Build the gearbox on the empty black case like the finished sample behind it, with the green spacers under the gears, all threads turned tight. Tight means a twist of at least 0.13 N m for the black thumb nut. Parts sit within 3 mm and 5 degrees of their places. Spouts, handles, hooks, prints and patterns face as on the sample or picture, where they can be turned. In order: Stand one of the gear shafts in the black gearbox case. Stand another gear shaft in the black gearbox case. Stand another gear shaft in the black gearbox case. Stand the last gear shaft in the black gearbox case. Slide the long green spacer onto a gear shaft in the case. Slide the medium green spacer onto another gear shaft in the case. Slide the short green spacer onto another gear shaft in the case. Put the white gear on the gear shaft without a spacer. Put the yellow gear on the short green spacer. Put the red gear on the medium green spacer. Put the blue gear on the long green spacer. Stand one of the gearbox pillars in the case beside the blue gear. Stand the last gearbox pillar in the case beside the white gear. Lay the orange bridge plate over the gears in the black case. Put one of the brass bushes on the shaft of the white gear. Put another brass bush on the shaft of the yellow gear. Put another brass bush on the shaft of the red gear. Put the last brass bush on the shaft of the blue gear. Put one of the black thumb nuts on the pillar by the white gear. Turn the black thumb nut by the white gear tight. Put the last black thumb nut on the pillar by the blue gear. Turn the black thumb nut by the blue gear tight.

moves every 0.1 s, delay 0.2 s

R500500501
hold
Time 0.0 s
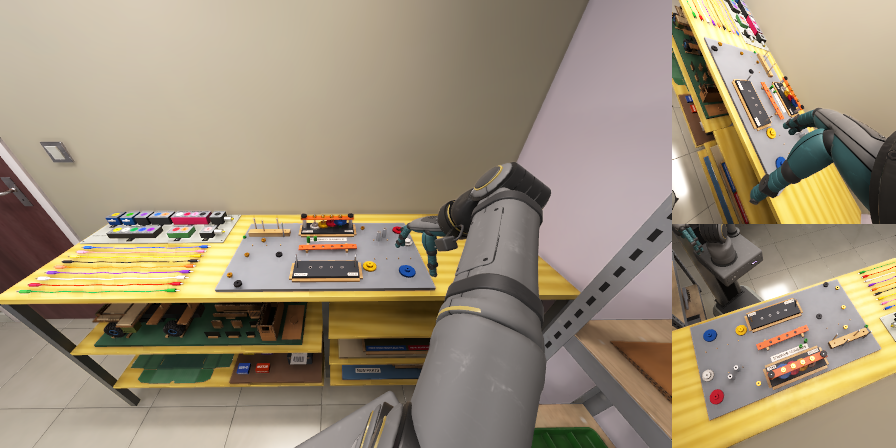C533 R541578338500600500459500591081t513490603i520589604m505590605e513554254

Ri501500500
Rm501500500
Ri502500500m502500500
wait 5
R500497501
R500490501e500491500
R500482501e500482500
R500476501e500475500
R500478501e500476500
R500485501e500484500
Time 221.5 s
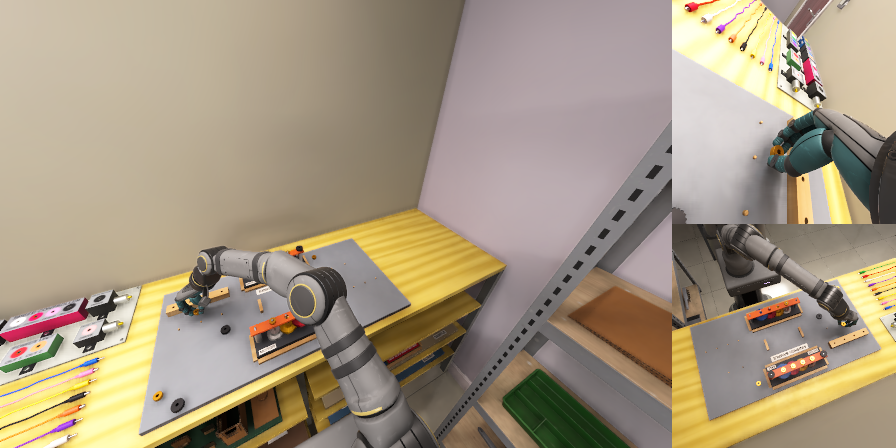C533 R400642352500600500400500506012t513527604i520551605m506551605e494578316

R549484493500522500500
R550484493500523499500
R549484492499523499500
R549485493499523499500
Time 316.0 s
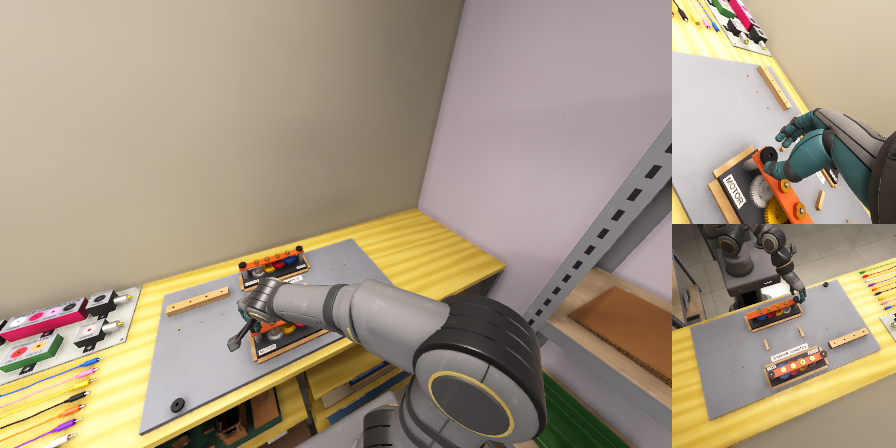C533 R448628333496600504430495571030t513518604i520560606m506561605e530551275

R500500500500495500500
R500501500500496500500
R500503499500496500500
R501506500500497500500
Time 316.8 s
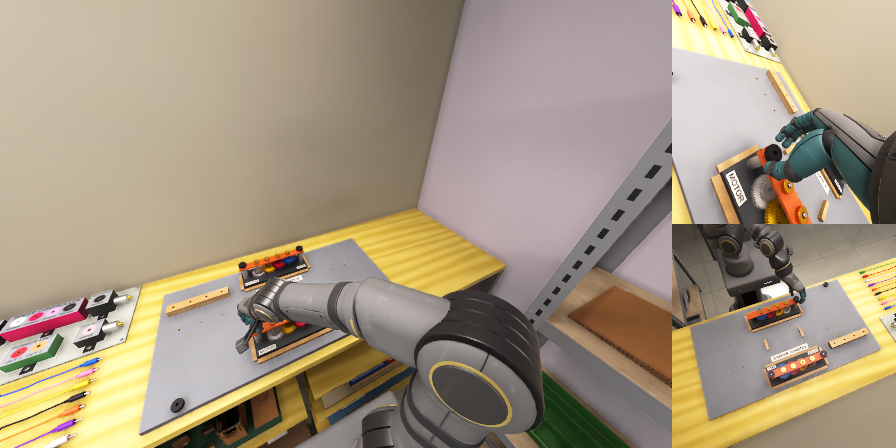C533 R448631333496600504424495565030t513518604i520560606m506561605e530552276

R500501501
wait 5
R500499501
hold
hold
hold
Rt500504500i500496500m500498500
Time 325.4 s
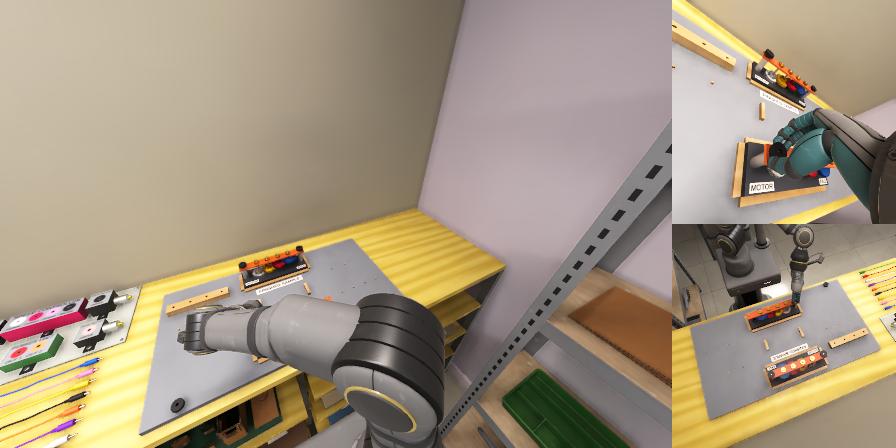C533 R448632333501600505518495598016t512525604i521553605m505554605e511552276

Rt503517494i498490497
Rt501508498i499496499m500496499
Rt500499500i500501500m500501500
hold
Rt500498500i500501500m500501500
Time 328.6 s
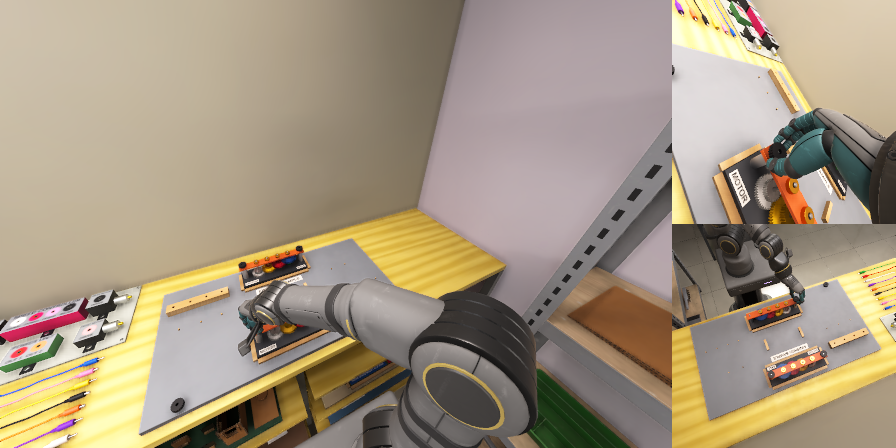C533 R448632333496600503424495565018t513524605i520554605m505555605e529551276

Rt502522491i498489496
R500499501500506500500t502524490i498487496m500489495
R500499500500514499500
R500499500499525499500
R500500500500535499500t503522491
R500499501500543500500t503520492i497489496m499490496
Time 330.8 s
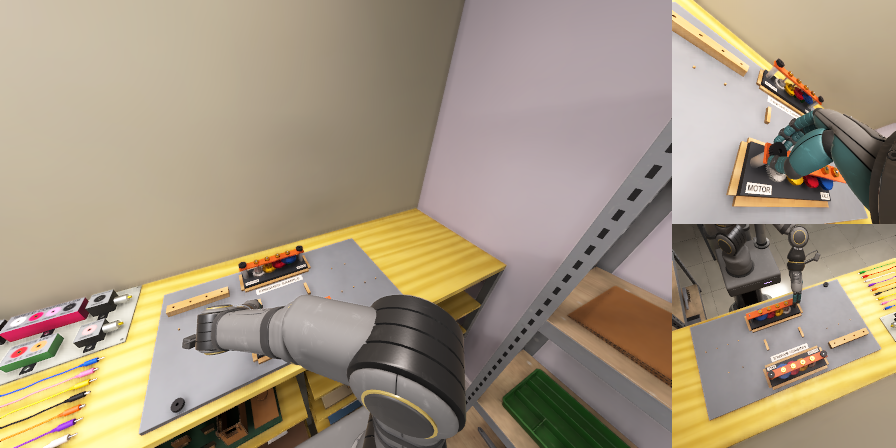C533 R448632333501600505505495600016t513526604i520554605m505554604e513552276

R501499501500515500500
R501499501500509500500
hold
Rt501521492m500491496
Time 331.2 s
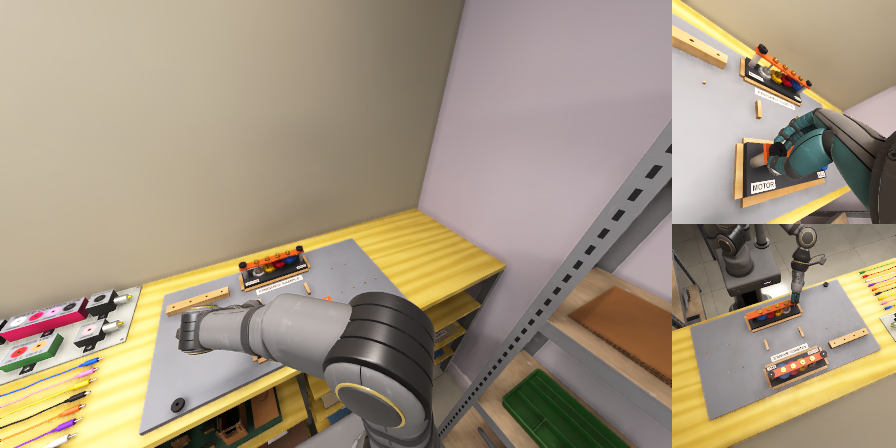C533 R448632333502600505527495596016t513526604i520554605m505554604e508553277

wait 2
Rt501514496i499492498m500494498
Rt500503499i500498499m500498499
Rt500499500i500501500m500501500
Rt500499500i500502500m500502500
Rt500499500i500502500m500502500
Rt500498500i500503500m500503500
Rt500495500i500504500m500504500
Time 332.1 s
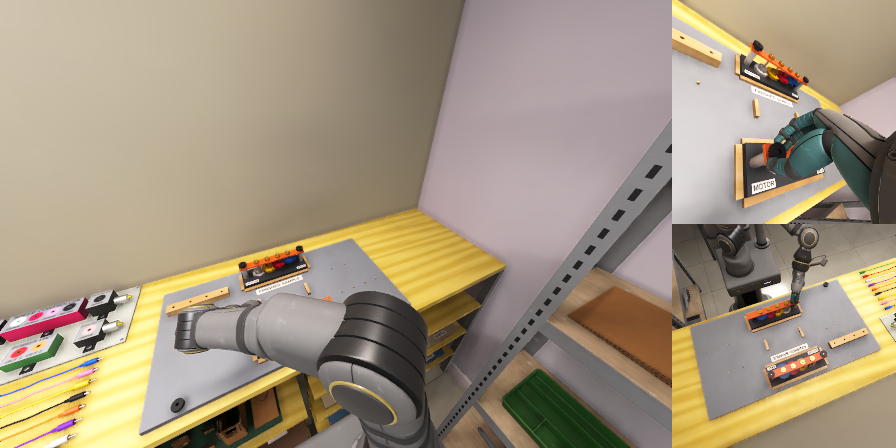C533 R448632333502600505528495596021t513523604i520556605m505556605e508553277

hold
hold
Ri500501500m501501500
R500499501500497500500i500501500
R500499501500486500500
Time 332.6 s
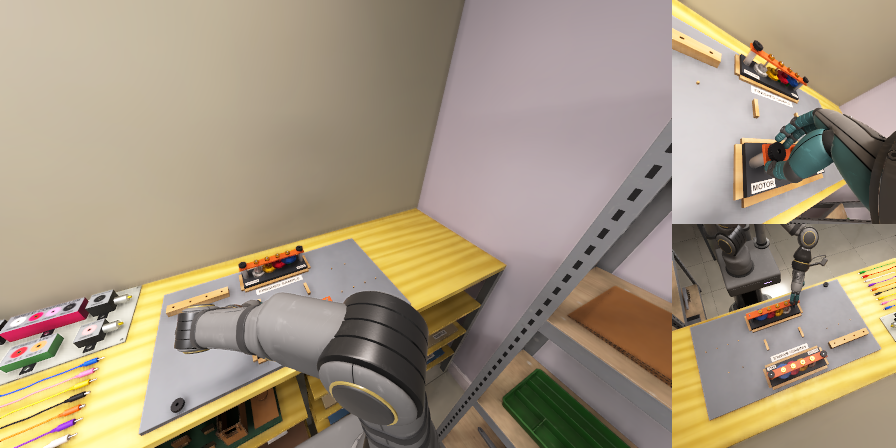C533 R448632333502600505528495596029t513518604i520560605m505560605e508553277

R501499501500472500500
R502498500499457501500
R502498500499448500500
R502499500499443500500
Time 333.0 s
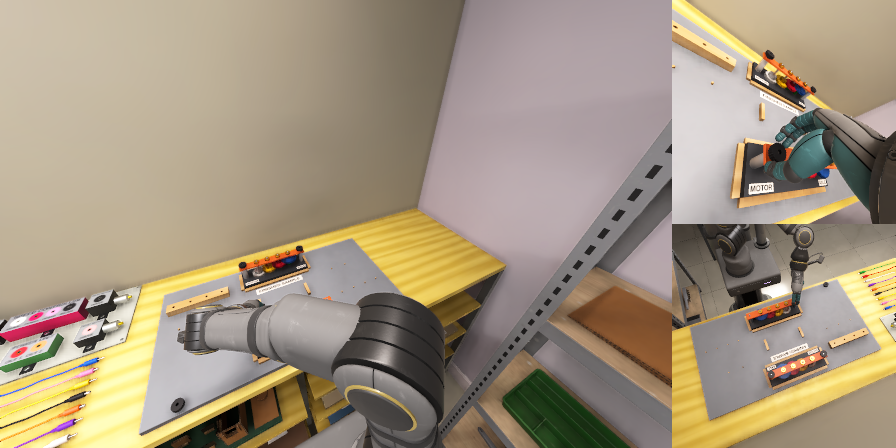C533 R448631333500600505493495600030t513518604i520560605m506560605e514551275

R501500501500444500500e532500497
R501500502500450501500
R500500502501460501500
R500500502501475501500
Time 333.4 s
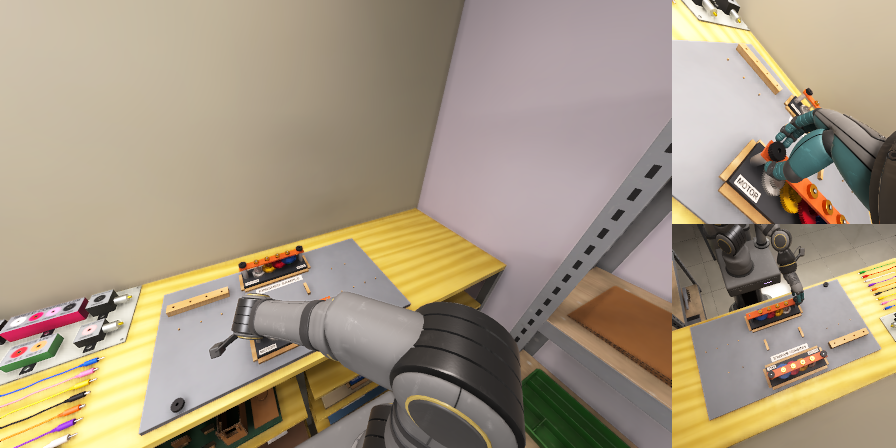C533 R448631333498600503440496580030t513518604i520560605m506560605e526551273

hold
hold
R501500501500499500500
hold
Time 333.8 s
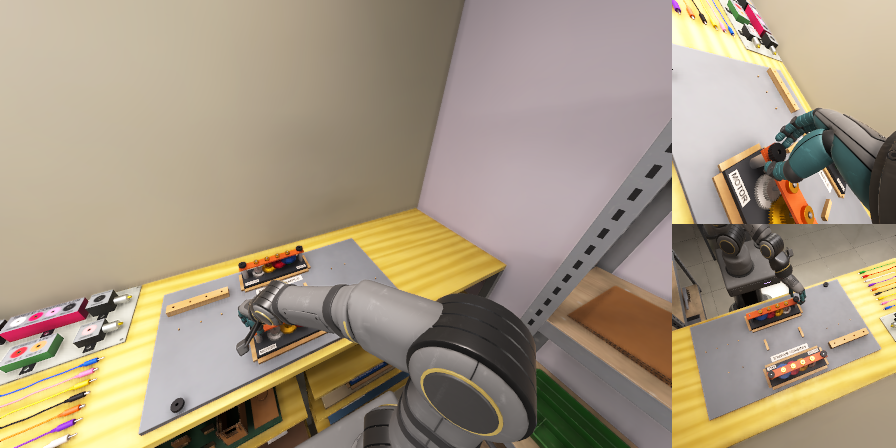C533 R448631333496600503425495565030t513518604i520560605m506560605e528551275

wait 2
Rt500503500i500497500m500498500
Rt500505500i500495500m500496500
hold
Rt500504500i500495500m500496500
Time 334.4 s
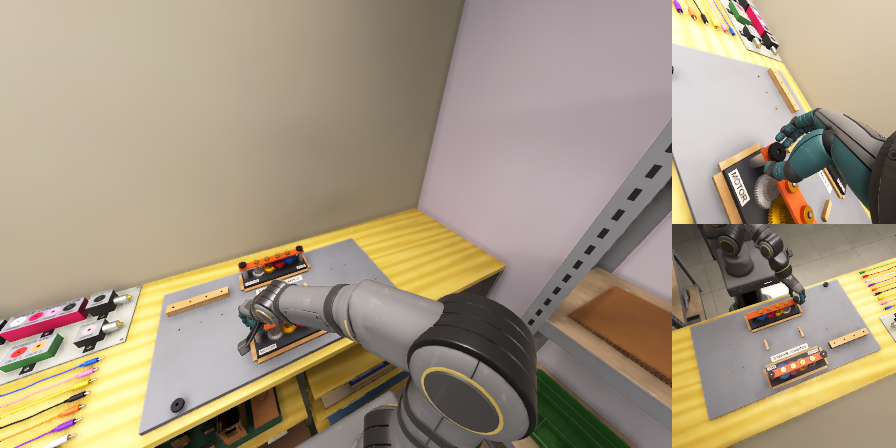C533 R448631333496600503424495565028t513519604i520559605m506559605e529551275

Rt500504500i500496500m500496500
Ri500498500m500496500
Rt500505499i499497499m500498499
Rt501515495i498492497m499494497
Rt502525490i498487496m499489495
Rt502525489i498487495m499488495
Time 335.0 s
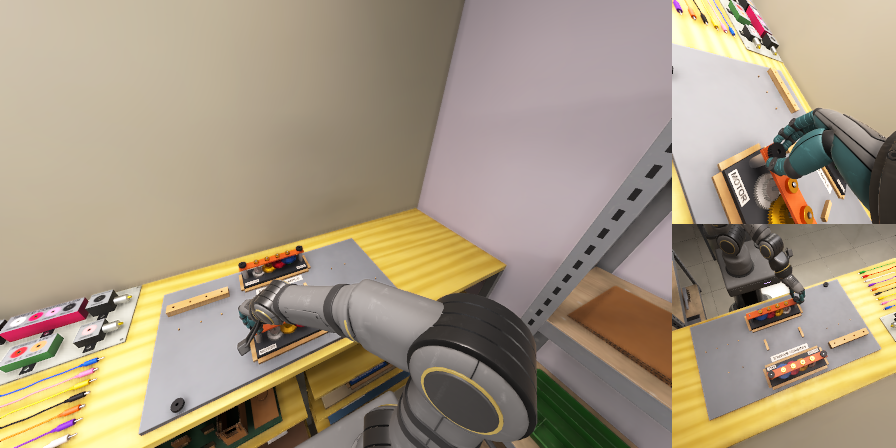C533 R448631333496600503424495565018t513524604i520554605m505555605e529551275

R500500501500502500500t502525489i498486495m500488495
R500500501500508500500t502524490i498485495m500488495
R500500500500517500500
R500500500499529500500
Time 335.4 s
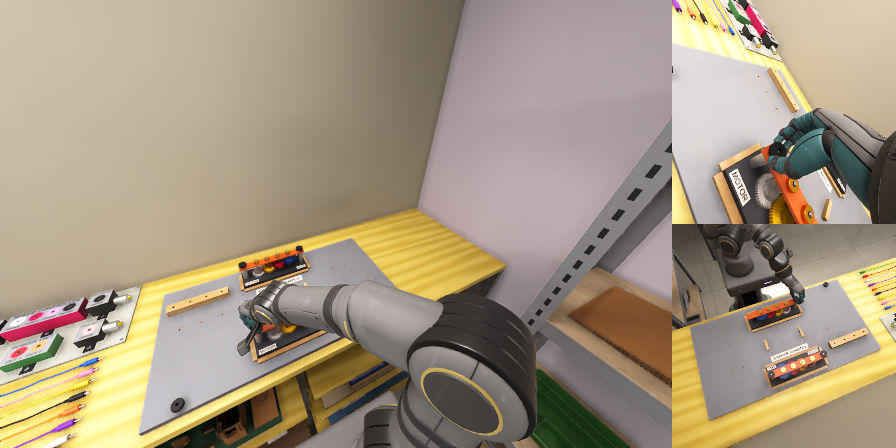C533 R448632333496600503426495567016t513526604i520554605m505554604e528551275

R500500500500539500500
R500500501500545500500t504522491i497488495
R500500501501545500500t504521492i497488496m500489496
R500500501501539500500i497489496
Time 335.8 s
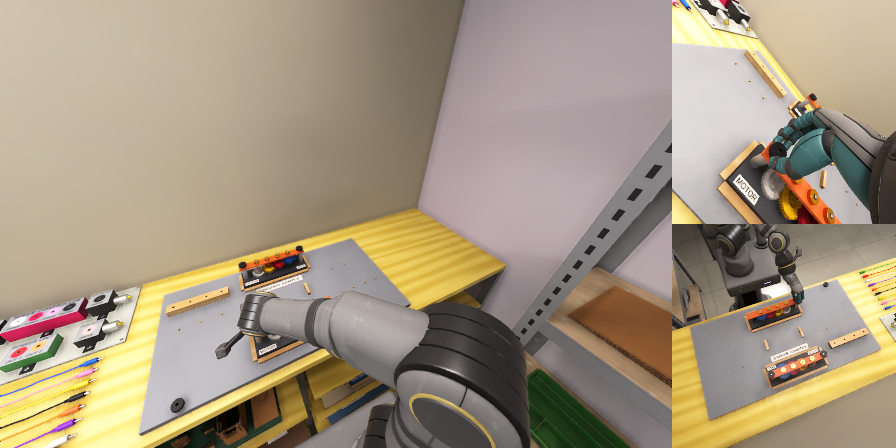C533 R448632333498600504458496591016t511526604i521553605m505555604e523551272

R500500501501530500500t504520492m499490496
R501500501500518500500
R501500501
hold
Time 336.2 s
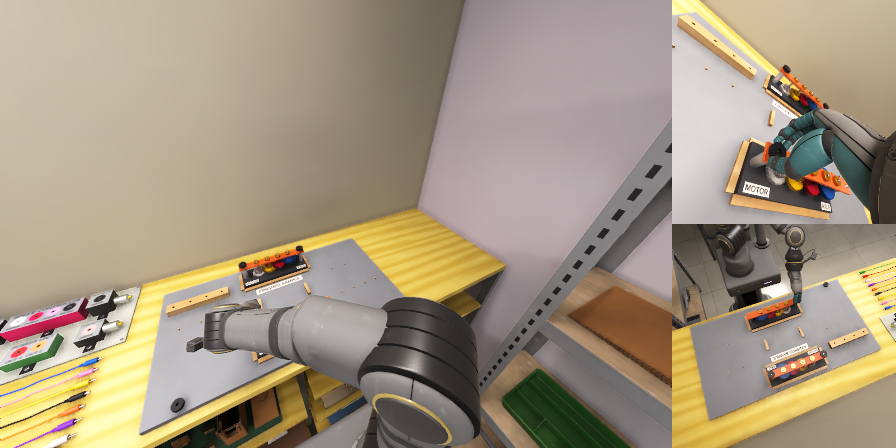C533 R448632333500600505496495600016t513525604i520554605m505554605e516551275

hold
R501500501500504500500
R501500501500509500500t502521492i499487496
R501500501500516500500
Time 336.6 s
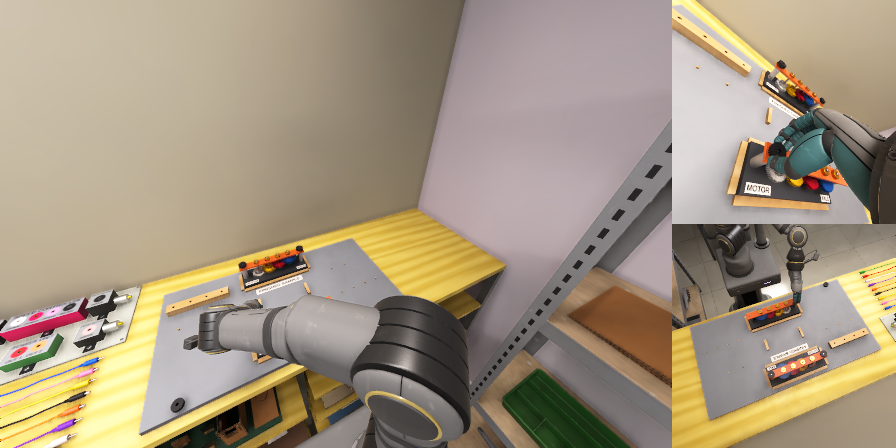C533 R448632333500600505500495600016t513525604i520554605m504554604e515551275

R500500501500521500500
R500500501500521500500
R500500501500517500500t502520493i497489496
R501500501500510500500t502519493
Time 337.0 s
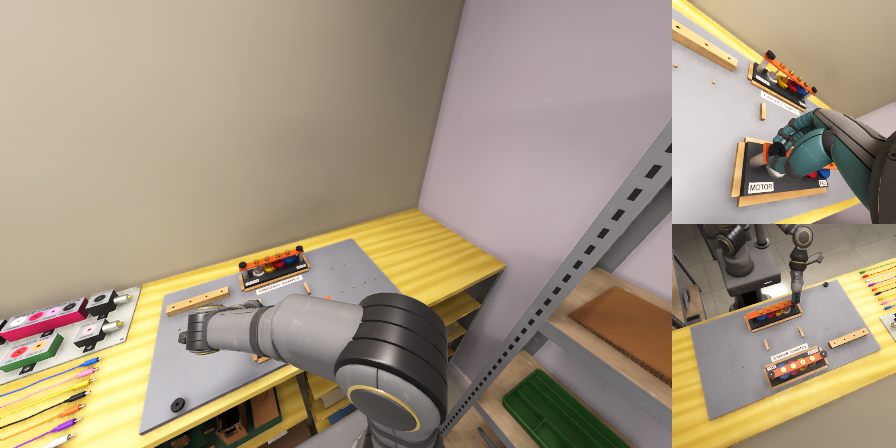C533 R448632333501600505520495598016t513525604i521553605m504554604e510552277

Rm501492497
hold
hold
Rt501510497i499494498m500496498
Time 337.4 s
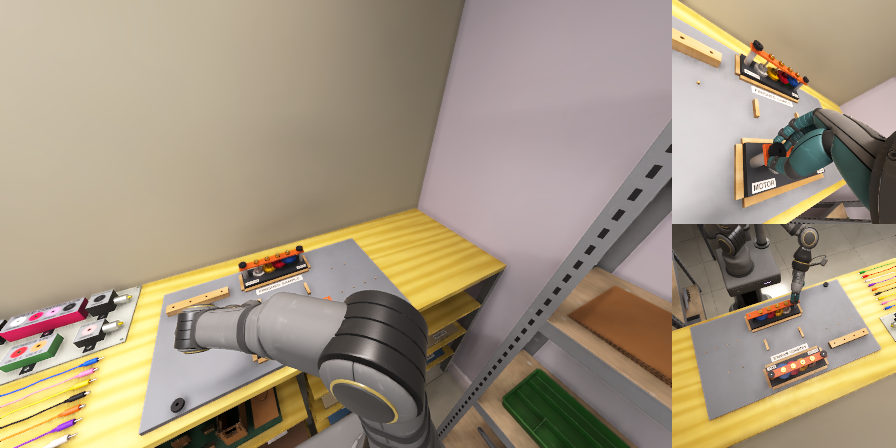C533 R448632333502600505529495596018t512524604i521554605m505555605e508553278

R501499501t499500500i500499500m499500500
Rt500499500i500501500m499501500
Rt500499500i500502500m499501500
Rt500499500i500502500m500502500
Rt500498500i500503500m500503500
Rt500495500i500505500m500505500
Ri499504500m500503500
hold
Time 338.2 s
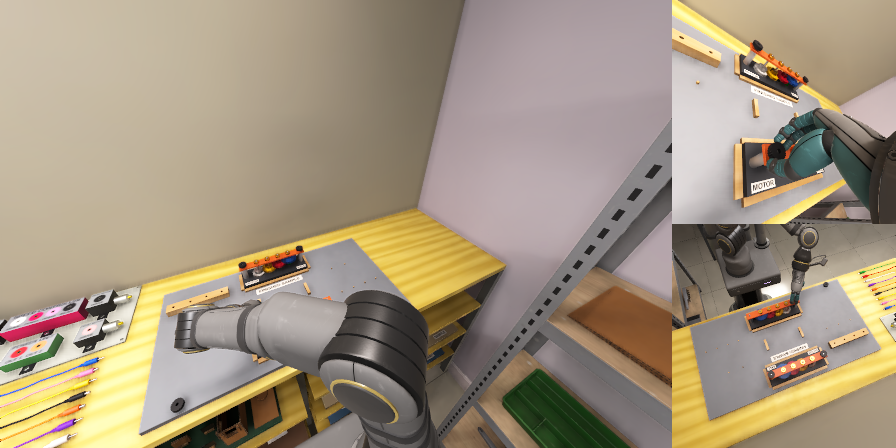C533 R448631333502600505529495596025t512521604i521558605m505558605e508553277

Rm501501500
R500500501500494500500
R500499501500482500500
R501499501500467500500
R502498500499454500500
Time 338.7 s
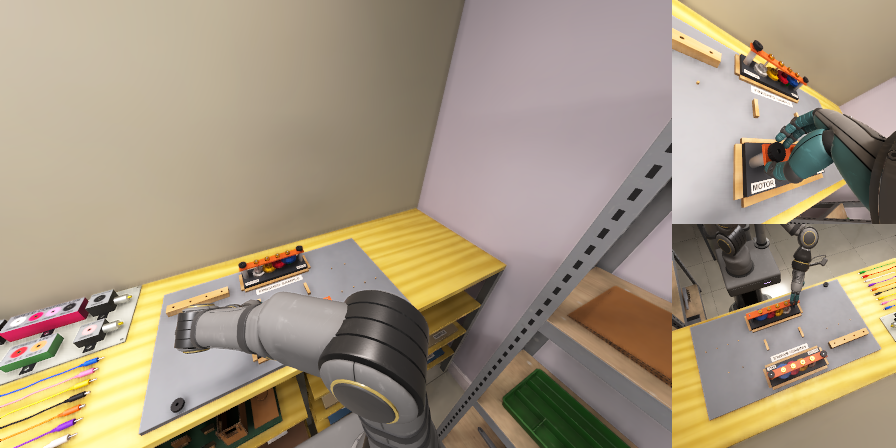C533 R448632333502600505525495597030t512518604i520560605m506561605e510552277

R502499500499446500500
R502500500499443501500
R501500501500446501500e531500499
R501500502501452501500
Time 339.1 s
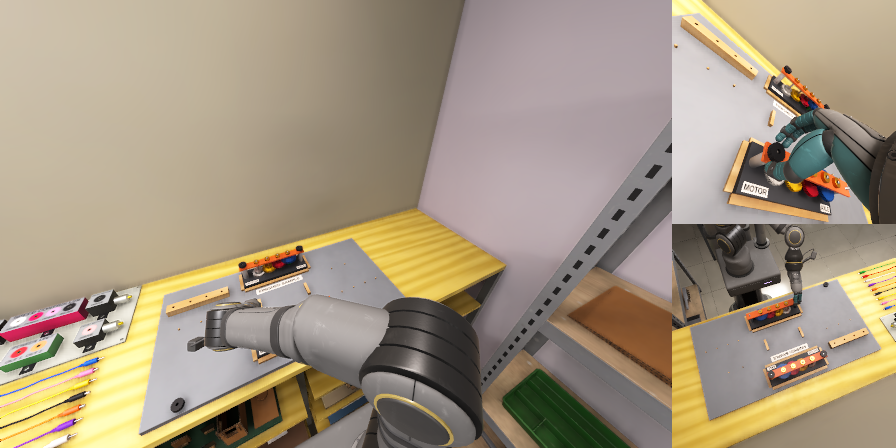C533 R448632333499600503464497593030t512518604i520560605m506561605e522551272

R500500502501464501500
R500500502501479501500
hold
R500500501500497500500
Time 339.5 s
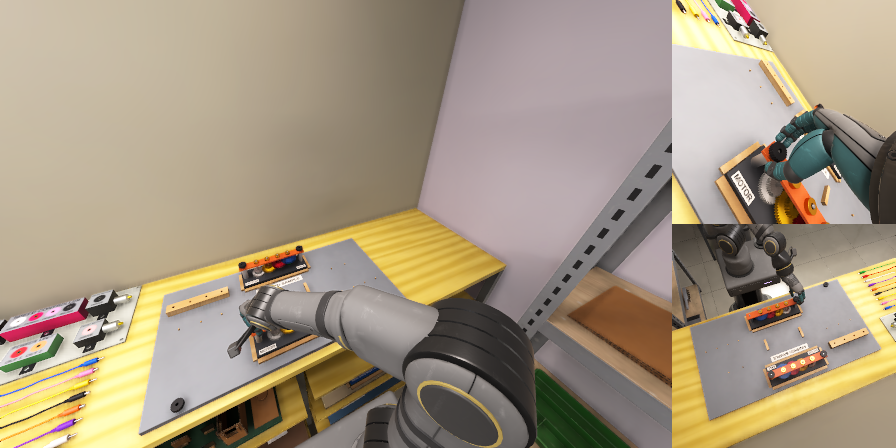C533 R448632333496600503427495569030t512518604i520560605m506561605e528551275

hold
hold
hold
Rt500504500i500495500m500496500
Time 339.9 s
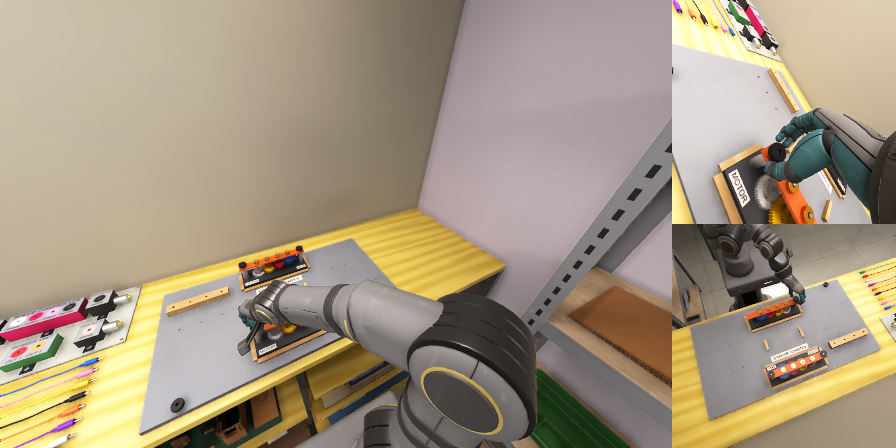C533 R448632333496600503424495565030t512518604i520560605m506561605e529551275

hold
Rt500504500i500495500m500496500
Rt500504500i500495500m500496500
Rm500496500
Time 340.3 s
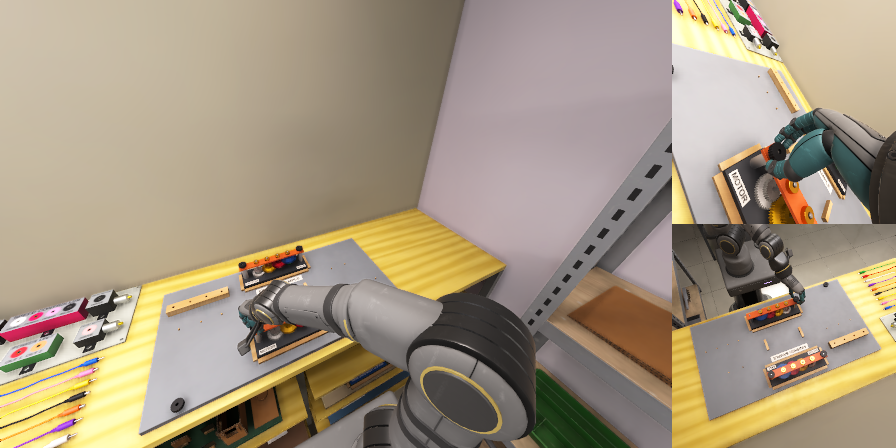C533 R448632333496600503424495565021t512522604i520555606m506556605e528551275

Rt500503500i500499499m500496500
Rt501508498i499495498m499497498
Rt502518494i499490496m499492496
Rt503526489i498486495m499488494
hold
R501499501500504500500i497486495m500488495
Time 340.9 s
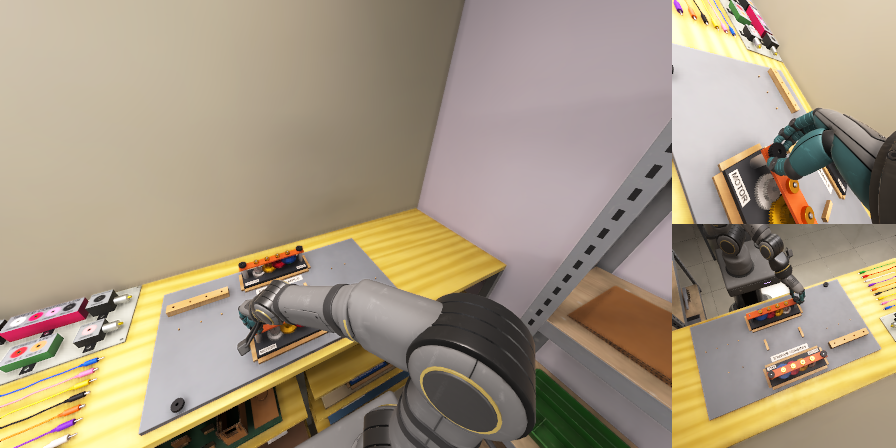C533 R448632333496600503424495565017t513525604i520553605m505554604e528551275

R501499501500511500500
R501499500500521499500i498485495
R500500500500532499500
R500500501500541500500
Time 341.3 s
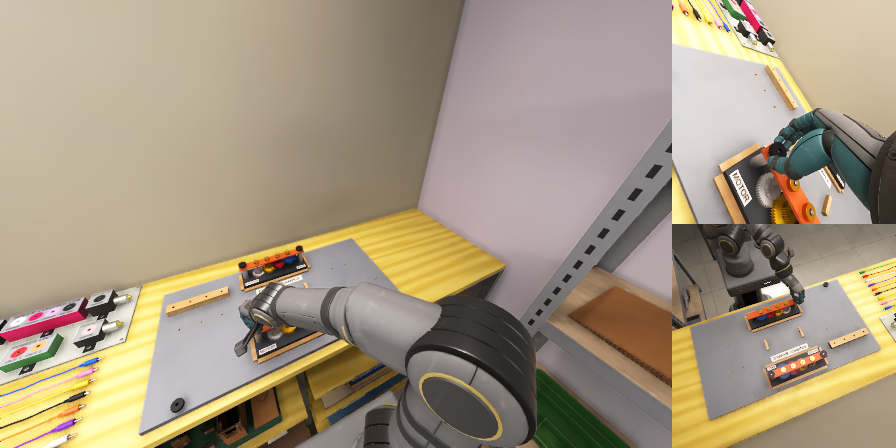C533 R448632333497600503432495573016t513526603i520554605m505554604e527551273

R500499501501546501500
R500499501501544501500t503522491i497486495m499488495
R500499501501537500500t503521492
R500499501500526500500i497487496m499489496
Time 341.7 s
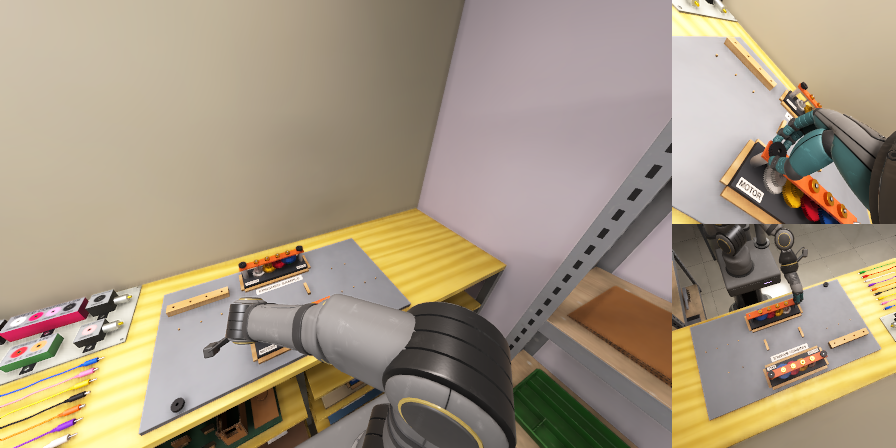C533 R448632333499600505475495597016t512526603i521553605m505554604e520551273

R501499501500514500500t503520493m500490496
Ri497488496m500491496
Rt502519493i497489496
Rt502518494m500492497
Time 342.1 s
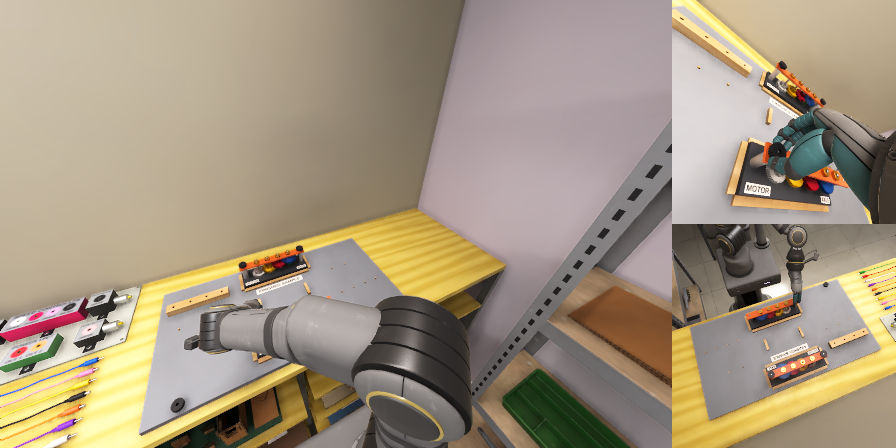C533 R448632333500600505498495600016t512525604i521553605m505554605e516551275

Rt502517494i498490496m500493497
R501499500500502500500
R501499500500506500500
R501499501500512500500t502520493i498488496m500491496
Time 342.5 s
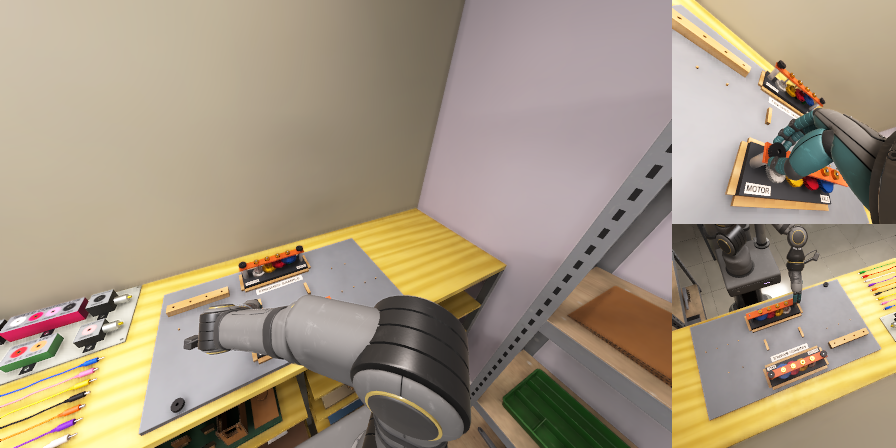C533 R448632333500600505499495600016t512525604i520553605m505554605e515551275

R501499501500518500500t503522492i498486496m500489496
R501499501500521500500t503523491i497486495m500489495
R501500501500519500500
R501500501500514500500t503522492i497488495m499490496
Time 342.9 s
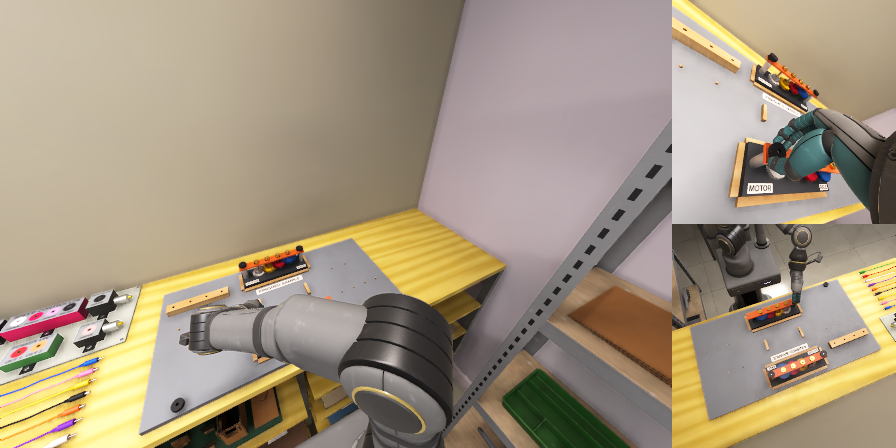C533 R448632333502600505519495598016t512525604i520553605m506554605e511552276

Rt503521492m499491496
R501499500t503520493i498488496
R501499500500501500500i498489496
hold
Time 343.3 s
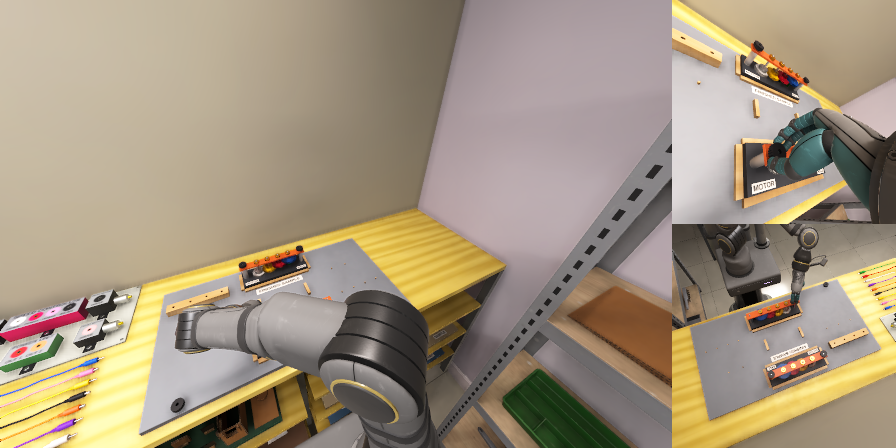C533 R448632333502600505528495596016t512525604i520553605m505554605e508553277

hold
Rt501511497i499493498m500495498
Rt500501500i500499500m500499500
Rt500499500i500501500m500501500
Rt500499500i500502500m500501500
Rt500498500i500502500m500502500
Rt500498500i500502500m500502500
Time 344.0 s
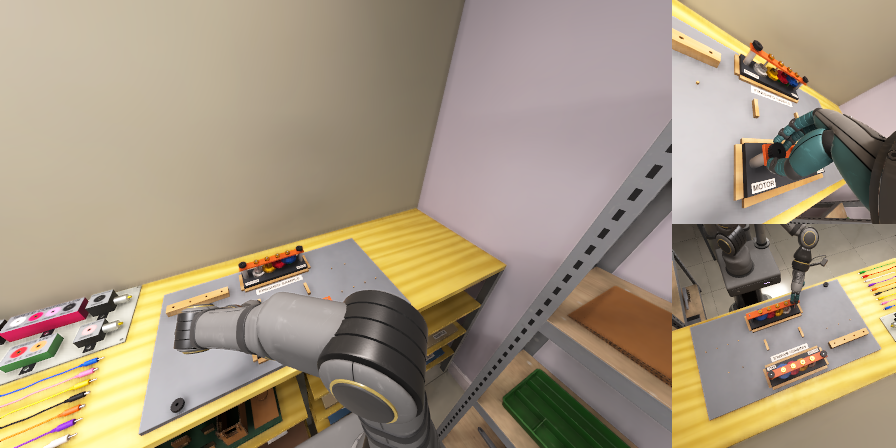C533 R448632333502600505529495596022t512522604i520556606m505556605e508553278

Rt500495500i499505500m500505500
Ri500504500
Rm500503500
hold
R501499501500496500500
R501499501500488500500
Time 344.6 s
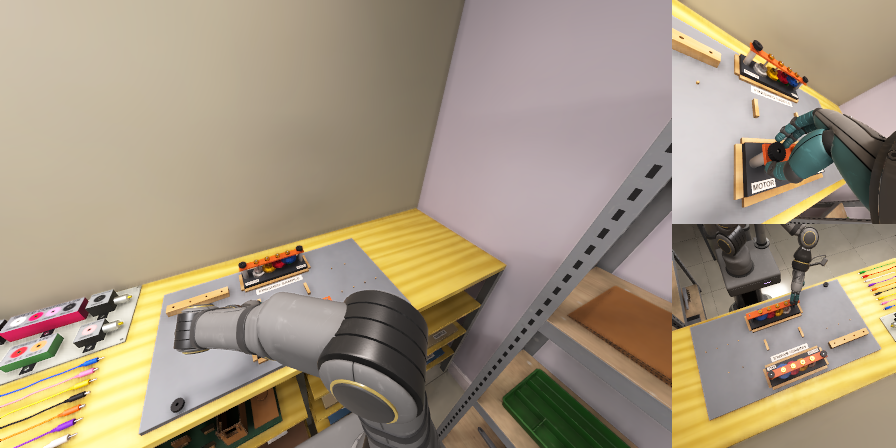C533 R448632333502600505529495596030t512518604i520560606m505561605e508553278

R501499501500476500500
R501498501499463501500
R501498501499453500500
R502499501500450500500
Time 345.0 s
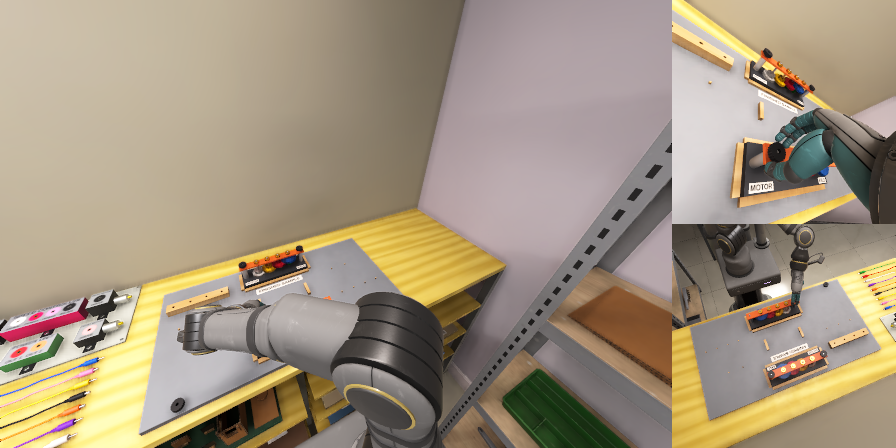C533 R448631333501600505505495600031t512518604i520560606m505561605e514552275

R502499500500450500500
R502500500500452501500e526500499
R501499501500454501500
R500499502500456501500
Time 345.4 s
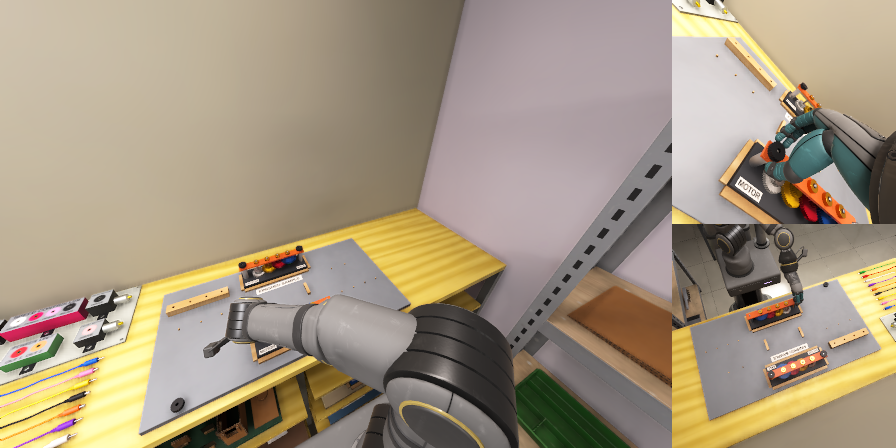C533 R448631333498600503443496582031t512518604i520560606m505561605e524551272

R500498503501459500500e522504528
R500498503501458500500
R501500502500456500500
R501503501499456500500
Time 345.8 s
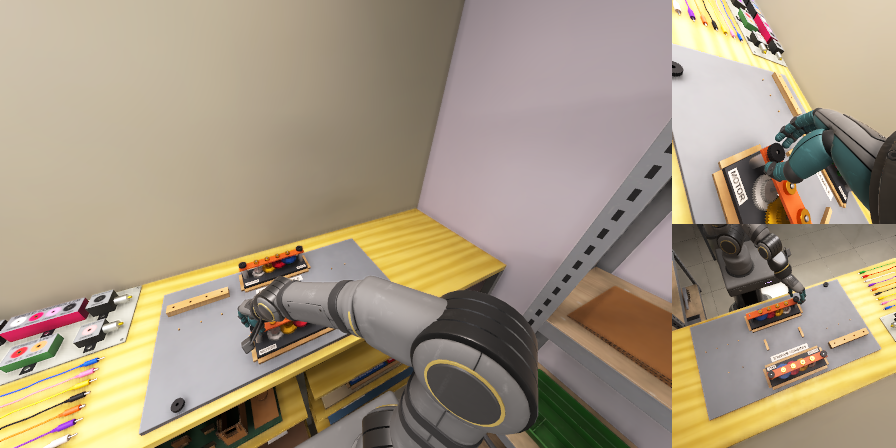C533 R448630333496600503411495545031t512518604i520560606m505561605e532552280

R501505501499462500500
R501505501500472500500
hold
hold
